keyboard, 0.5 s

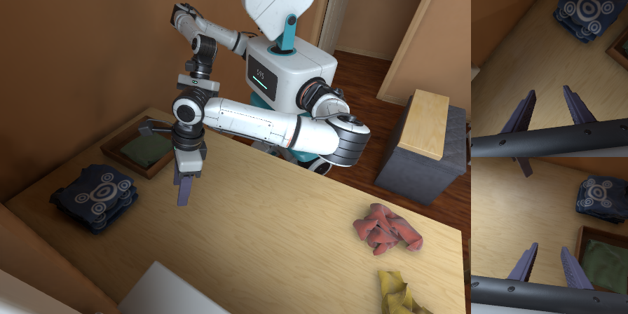R -148 509 640, -21 87 -46, -91 0 42, 50. L -145 513 384, -23 97 -7, -31 -1 95, 59. Base. Camera 690, 0 71 70, 100 0 0

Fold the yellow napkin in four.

R> s1 L> d1 B 0 0 9.1
